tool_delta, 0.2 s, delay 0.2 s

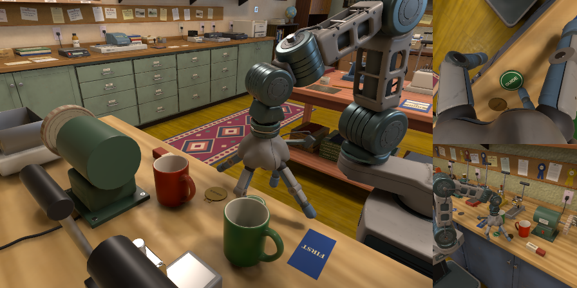R 109 388 517, 3 100 4, -68 5 -73, 97, tips 0 -58 157, 124 0 138, 0 58 157, -124 0 138. Camera 1269, 1 45 89, 100 -2 0

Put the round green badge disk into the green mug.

R500497502496500500493t500504500i499500501m500494500r501500501
